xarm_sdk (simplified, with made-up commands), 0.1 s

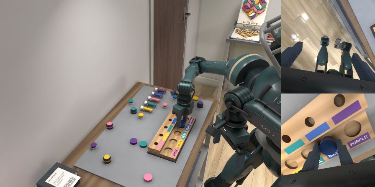R 324 -275 52, 2 0 -100, -89 -46 -1, 36. L 375 155 287, 0 0 -100, 0 -100 0, 110. Base. Camera 780 639 913, -22 -80 -56, -96 28 -3
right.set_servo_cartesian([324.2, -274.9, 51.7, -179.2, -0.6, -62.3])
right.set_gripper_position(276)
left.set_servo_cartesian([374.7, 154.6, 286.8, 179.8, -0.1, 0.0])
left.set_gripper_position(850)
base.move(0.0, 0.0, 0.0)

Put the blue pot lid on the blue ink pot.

right.set_servo_cartesian([323.0, -276.6, 34.9, -179.9, -0.3, -62.3])
right.set_gripper_position(2)
left.set_servo_cartesian([376.4, 153.1, 286.6, 179.9, 0.0, 0.0])
base.move(0.0, 0.2, 0.0)
